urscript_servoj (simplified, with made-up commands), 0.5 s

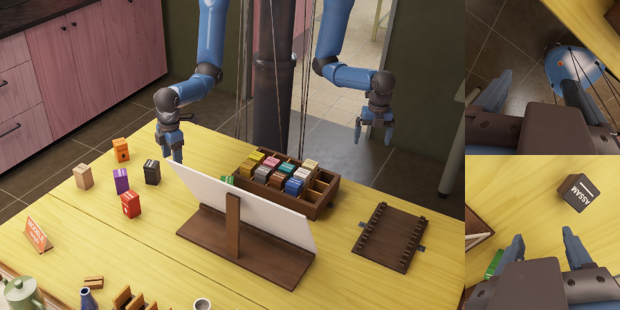R joints 17 7 102 0 -109 33, 453 -331 124, 0 0 -100, -77 -64 0, 62. L joints 30 -15 125 0 -110 -30, 300 340 127, 0 0 -100, 0 -100 0, 94. Torso joints 824. Base. Camera 1692 -43 1074, -80 -6 -60, -7 100 0
right: servoj([0.3020, 0.1135, 1.7796, 0.0037, -1.8949, 0.5816])
right: rq_move(87)
left: servoj([0.5154, -0.2638, 2.1794, 0.0005, -1.9137, -0.5170])
left: rq_move(0)
set_torso([0.824])
set_base([0.000, 0.000, 0.0000])

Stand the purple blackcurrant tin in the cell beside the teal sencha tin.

right: servoj([0.5394, 0.3061, 1.5184, -0.0005, -1.8228, 0.5668])
set_base([0.000, 0.000, -0.0002])
